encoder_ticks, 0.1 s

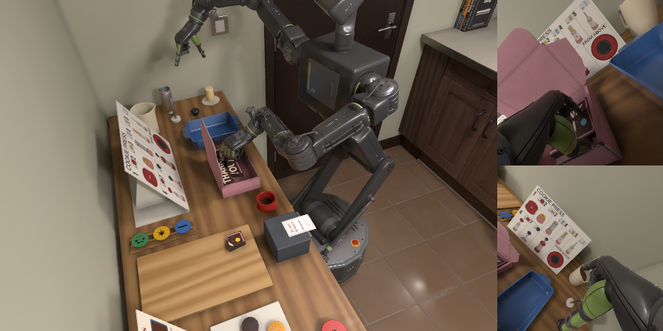R joints 0 116 20 105 106 -67 24, 436 -398 350, 0 0 -100, 100 0 0, 72, tips 15 -12 123, 15 106 124, 6 43 74, -10 40 66, -21 39 60. L joints 73 0 -103 101 17 -90 101, 442 -124 31, 28 -4 -96, -95 13 -28, 31, tips 16 -14 124, 15 -77 125, 6 -44 68, -10 -41 61, -21 -40 55. Torso joints 442. Base. Camera 862 814 942, -34 -64 -68, -85 52 -6
2049,3362,2273,3241,3253,1291,2320,72,15,-12,123,15,106,124,6,43,74,-10,40,66,-21,39,60,2875,2047,877,3194,2246,1027,3202,31,16,-14,124,15,-77,125,6,-44,68,-10,-41,61,-21,-40,55,442,0,0,2048

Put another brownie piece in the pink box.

2050,3362,2273,3241,3253,1291,2320,72,15,-12,123,16,106,124,6,43,74,-10,40,66,-21,39,60,2874,2047,876,3196,2244,1026,3203,16,16,-18,124,16,-74,125,6,-44,69,-10,-41,61,-21,-40,55,442,0,0,2048
